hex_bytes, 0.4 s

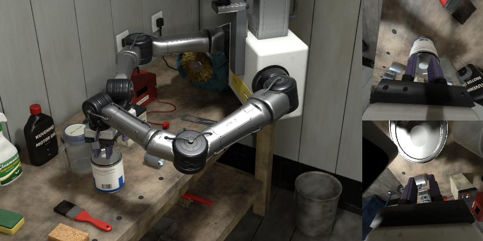R -227 1018 1560, 0 100 0, -74 0 67, 28. L -282 1018 1454, -1 100 0, -98 -1 21, 28. Base. Camera 1191, -2 53 85, 100 3 0

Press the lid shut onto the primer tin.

5236E4637800800800B3B6B45D063D800800800B3B800800800
